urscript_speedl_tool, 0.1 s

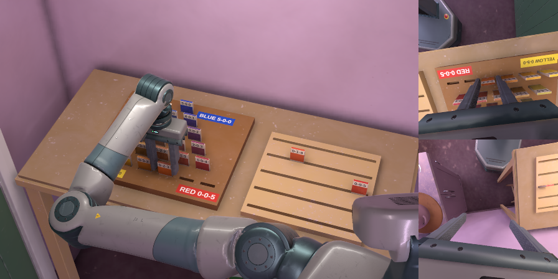R 643 1075 993, 0 100 0, -81 0 59, 128. L -158 1252 1102, 1 100 -1, -94 1 33, 46. Base. Camera 1316, -2 72 69, 100 3 0

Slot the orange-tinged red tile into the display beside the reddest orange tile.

speedl(in_tool([0.000, 0.000, 0.000, 0.00, 0.00, 0.00]), a=5) # right
rq_move(0) # right
speedl(in_tool([0.004, -0.001, -0.028, 0.00, 0.00, 0.00]), a=5) # left
rq_move(151) # left
set_base([0.000, 0.000, 0.00])
